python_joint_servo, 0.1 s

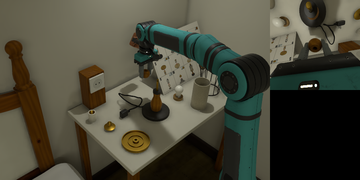R joints 13 7 96 0 77 -13, 711 -151 180, 1 0 -100, 1 100 0, 42. Camera -117 668 938, 60 -54 -59, -67 -74 1
arm.servo_j([0.229, 0.124, 1.669, 0.004, 1.339, -0.225])
arm.gripper.move(0.042)

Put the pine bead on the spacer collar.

arm.servo_j([0.239, 0.029, 1.702, 0.003, 1.406, -0.233])
arm.gripper.move(0.032)
